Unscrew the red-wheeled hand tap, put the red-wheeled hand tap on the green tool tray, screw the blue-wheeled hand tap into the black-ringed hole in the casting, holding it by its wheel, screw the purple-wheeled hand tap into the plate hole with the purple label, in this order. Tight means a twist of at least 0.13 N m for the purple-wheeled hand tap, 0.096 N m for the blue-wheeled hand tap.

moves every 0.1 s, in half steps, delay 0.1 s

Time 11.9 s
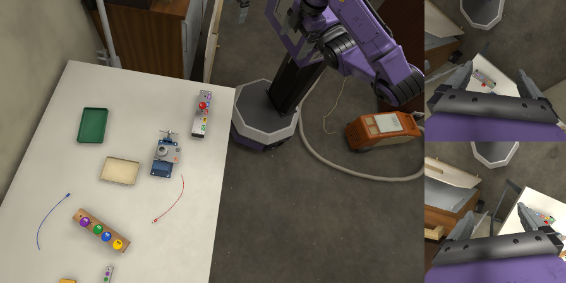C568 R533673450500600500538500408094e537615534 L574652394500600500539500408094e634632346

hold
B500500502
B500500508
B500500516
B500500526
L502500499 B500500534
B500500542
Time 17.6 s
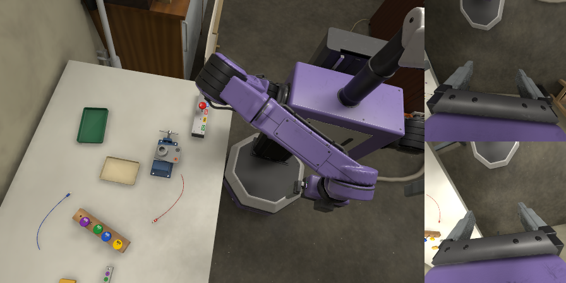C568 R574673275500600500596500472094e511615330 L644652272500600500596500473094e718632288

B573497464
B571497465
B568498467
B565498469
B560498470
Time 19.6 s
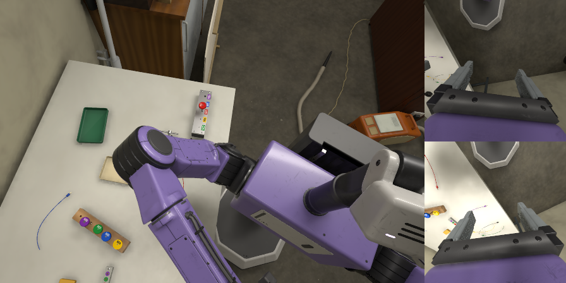C568 R520673217500600500584500445094e476615289 L586652194499600500584500446094e661632188

B500500464
B500500459
B500500453
R498500501 B499499448
B500499443
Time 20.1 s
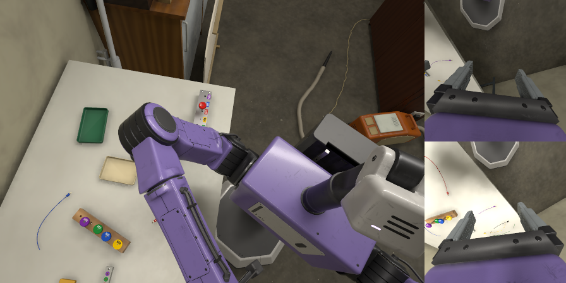C568 R512673226500600500576500435094e477615302 L574652194500600500576500435094e648632178

L498500501 B500499438
B500499433
B499499429
B499499425
B500499422
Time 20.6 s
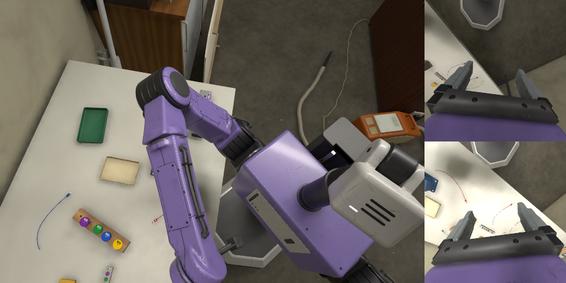C568 R500673242500600500560500420094e484615325 L554652198500600500560500420094e623632166

B500499418
L498500501 B500499416
B499499413
R501500502 B499499411
B499499410
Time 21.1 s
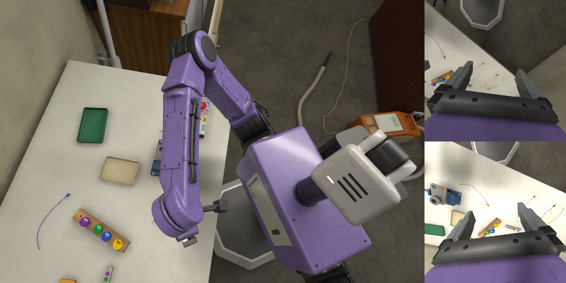C568 R492673267500600500534500406094e499615350 L530652209500600500534500406094e587632158

B499499408
B499499408
B499499407
B499499408
B499499409
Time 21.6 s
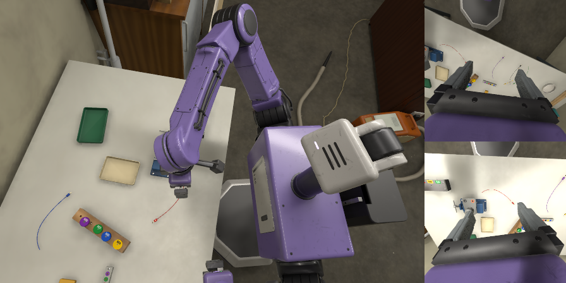C568 R491673296500600500503500400094e525615373 L509652229500600500503500400094e547632163

B499499410
B499499411
B499499413
B499499416
B499499419
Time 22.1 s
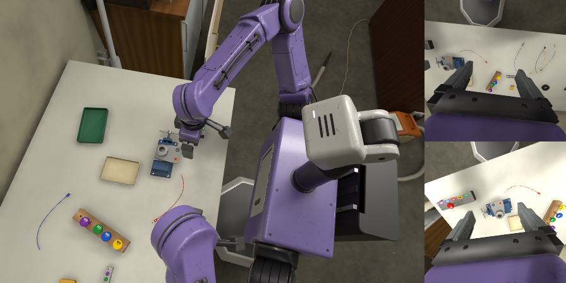C568 R499673323500600500471500404094e555615386 L495652254500600500471500404094e511632179

B499499422
B499499426
B499499430
B499498435
B499498439
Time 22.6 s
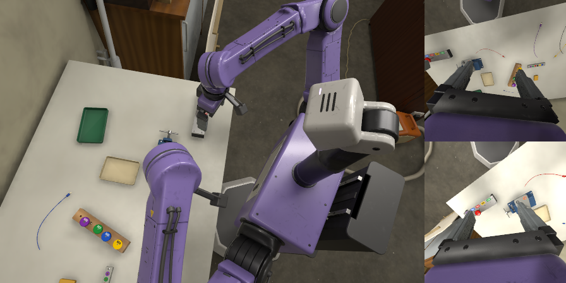C568 R513673343500600500447500415094e583615388 L490652278500600500447500415094e485632201

B499498444
B499498449
B499498455
B500498461
L499500498 B500498466
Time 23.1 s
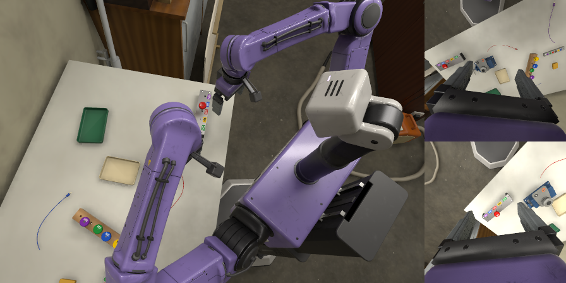C568 R525673355500600500431500427094e603615386 L491652295500600500432500427094e471632221

L499500498 B500498473
R499500498 B499498480
B500498485
R498498497 B500498491
L499500498
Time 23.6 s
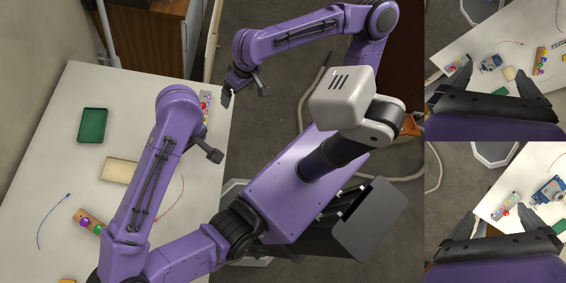C568 R532673359500600500425500434094e612615383 L492652303500600500425500434094e466632231

R498500501
hold
hold
hold
hold
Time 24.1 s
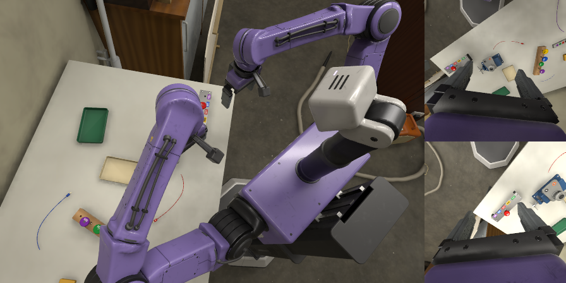C568 R532673359500600500425500434094e613614383 L492652303500600500425500434094e466632231

hold
hold
R511500510 L502510515500530500460 B500500500
R526498524 L506524534500564500460
R553496550 L510542561498606501460e463520571
R577494576 L515558581498632501500e453532595
